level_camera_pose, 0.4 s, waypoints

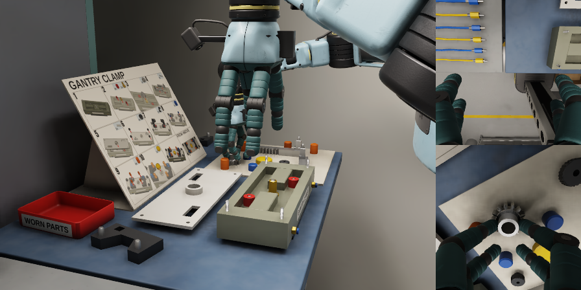R 51 339 1149, 6 100 -6, 70 0 72, 22, tips 18 -19 131, 19 19 131, -19 18 130, -19 -18 130. L 43 132 550, 0 100 0, 33 0 94, 112, tips 19 66 131, 19 -66 131, -19 -66 131, -19 66 131. Base. Camera 370, 0 26 96, 100 0 0
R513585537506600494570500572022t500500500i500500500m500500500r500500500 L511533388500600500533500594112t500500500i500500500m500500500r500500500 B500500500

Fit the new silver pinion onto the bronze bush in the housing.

R513582537507600493570500572005t500515495i500479491m500481493r500519493 L511533387
